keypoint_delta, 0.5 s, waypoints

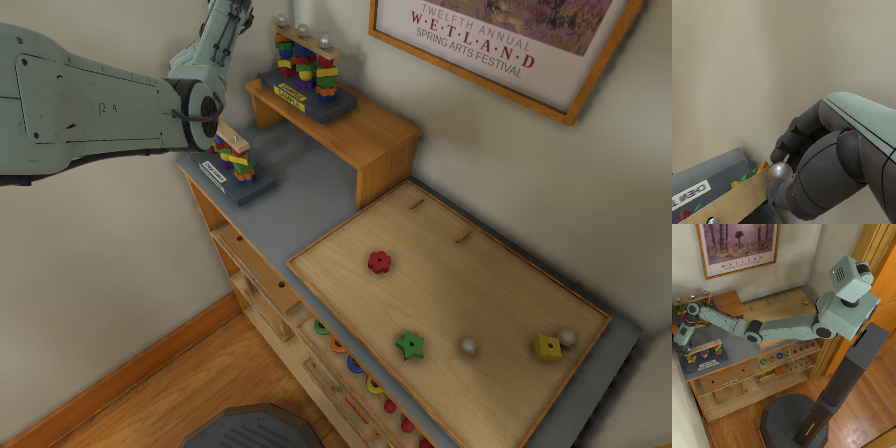R -337 499 816, -2 100 0, -95 -2 31, 20, tips 19 37 148, 31 76 150, 8 76 150, -14 48 78. Base. Camera 678, 0 76 64, 100 0 0

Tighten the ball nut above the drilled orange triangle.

R498500497478500497526500509t502517495i499492497m500491496r500500494 B500500500
